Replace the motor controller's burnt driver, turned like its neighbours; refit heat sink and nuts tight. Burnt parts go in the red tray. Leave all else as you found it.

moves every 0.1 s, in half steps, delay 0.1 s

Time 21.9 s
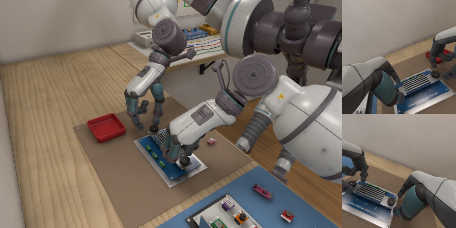C535 R489603393510597478417496445017t521532653i523584654m508554593e472499517 L510603360484597519584504555017t519469653i523416654m509446593e630593303

R518500480 L517500482t503500500
R516504468 L512504471
R522504471i500498500 L524504468e538490494
R530502477 L536504476e542490495
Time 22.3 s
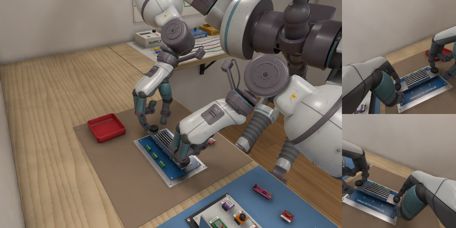C535 R493603390510597477416496446019t521532653i522589655m508554593e472497512 L514602358483597519584504554019t521469653i524413655m509446593e636593302

R523500483502494502500i501493500 L527504482497502497500i499506500
R502498483507486505500i501491499 L497502488495512495500i499509499
R481498486510478506500i501492499e505492493 L474500491490522492500i500507499
R472502492512472510500i500498499e492514512 L467500499486528491500i500505499
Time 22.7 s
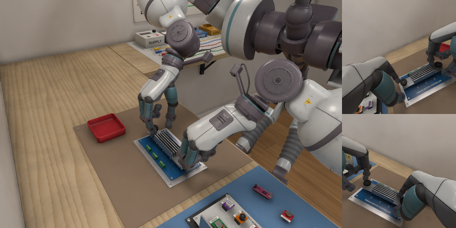C535 R496602386509598482420496440017t521532653i523583655m508554593e472494505 L517603354486598516587504550017t521469653i523416655m509446593e642591301

R475504499513468512500i500502500e493514516 L471502506482532492500
R485504505513468514500e504496509 L478504513482532494500i499501500
R493498506511470514500 L488502513483530496500i499499500
R499502506509474512500 L494502511485526497500i499497500
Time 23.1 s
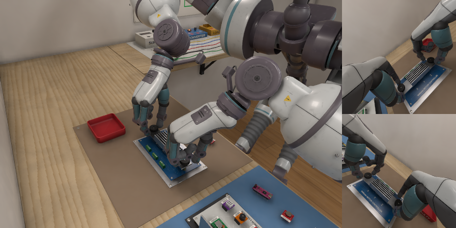C535 R491603387503600493436496423017t521531653i523583655m508554593e472495507 L512603355495600506596503528016t521469653i523419655m509446593e634588301

R499502504506480509500 L495500507489520498500i500497500
hold
R498500500
R500500500500500500500 L502500500500500500500
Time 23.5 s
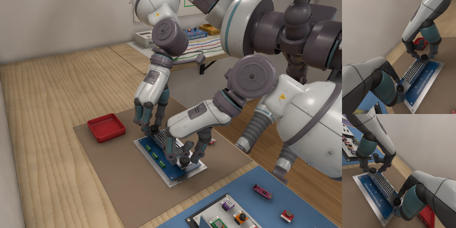C535 R491604388498600497446497416017t521532653i523584655m508554593e474493507 L511603356496600499599504516017t521469653i523416655m509446593e632586301

hold
R500500500
hold
R502498500
R502498500
hold
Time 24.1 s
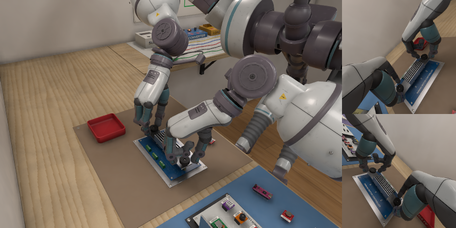C535 R491604388498600497446496416017t521532653i523584655m508554593e474493507 L511603356496600499599504516017t521469653i523416655m509446593e632586301

hold
R502500498t500504500i500498500 L502498500t501496500i500502500
Rt500506500i500496500 Lt500494500i500504500
R502500498
Rt500499500i500496500 L502500500t500498500i500504500
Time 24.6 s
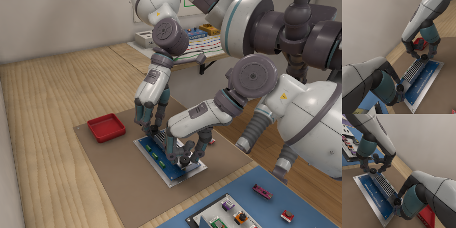C535 R491603387498600497446496416013t521534653i523582655m508554593e474492506 L512603356496600499599504516014t521465653i523417655m509446593e632586301

Ri500496500 Lt500501499i500504500
Ri500496500 Lt500499500i500499500
Ri500495500 Lt500495499i500503499m500500499
R500498500t500505499i500498499 L500498500t501490498i501507498m500500496
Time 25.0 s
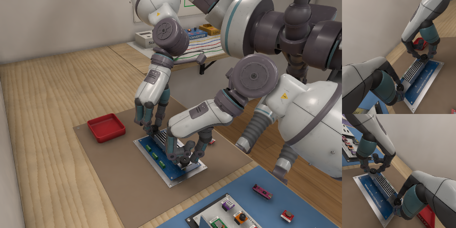C535 R491603387498600497446496416012t521533653i523577655m508554593e474492506 L512603356496600499599504516011t521464653i523420655m509446593e632586301

R500496500t501510498i501494498m500500496 L500496500t501489497i501510497
R500496500t501513497i501491497 L500494500m500500496
Rm500500496 Lm500500496
R502496500m500500496 Lt501490498i501509498m500500496
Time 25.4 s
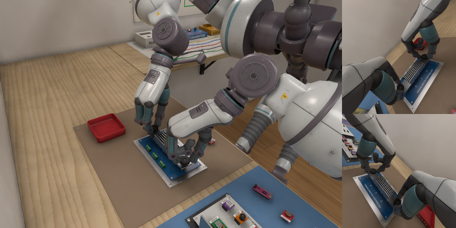C535 R491603387498600497446497416010t521535653i524576655m509555589e474492506 L512603356496600499599504516009t521463653i523421654m509446589e632586301

Rm500500496 Lm500500496
Rm500500496 Lm500500496
Rt502512497i502489496m500500496
Rt502515497i502486496m500500496 Lm500500496
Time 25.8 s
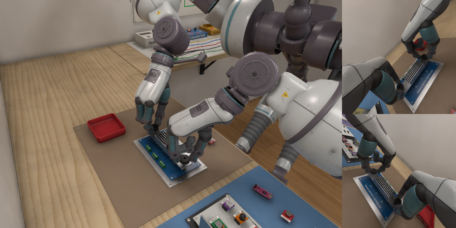C535 R492602387498600497446496416009t520536653i524576655m509555585e474492506 L512602356496600499599504516008t521462653i523421655m509445583e632586301

R500502500500502500500m500500496
R502502502500516500500t503515496m500500497e488514492 L500500500
R502502502500534500500m500501497e482520475 Lm500499498
R502502500502562500500
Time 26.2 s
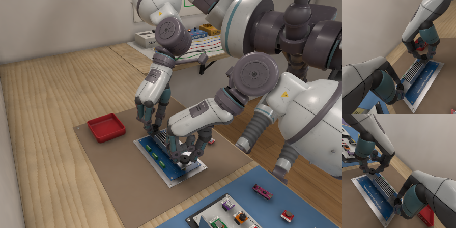C535 R492603387498600497439496421009t521537653i524577655m509555580e473493506 L512602356496600499599504516008t521462653i523421655m509445580e632586301

R502502498502582500500e507480398
R503500497502576502500e496506407
R504500499502558502500e482532434
R502502502500532502500e485526460
